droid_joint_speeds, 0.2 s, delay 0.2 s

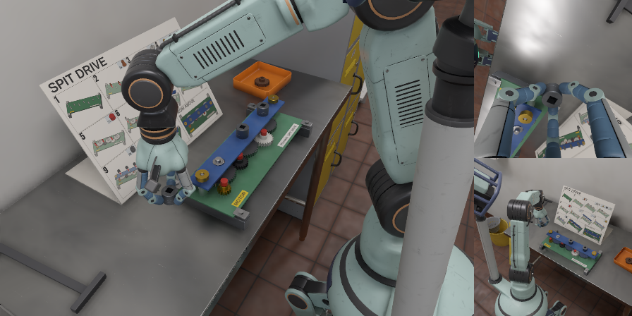R joints -28 4 107 -6 59 31, 361 189 966, 0 0 -100, 100 -1 0, 25, tips 0 -21 146, 17 9 146, -19 11 146. Torso joints 164. Base. Camera 9 547 1499, 36 -65 -67, -87 -50 1

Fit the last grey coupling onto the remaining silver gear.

[0.59, -0.30, 0.19, 0.12, 0.06, -0.64, 0.93, 0.000, 0.000, 0.000, 0.000, 0.000, 0.000, 0.000, 0.000, 0.000, 0.000, 0.000, 0.000, 0.00]
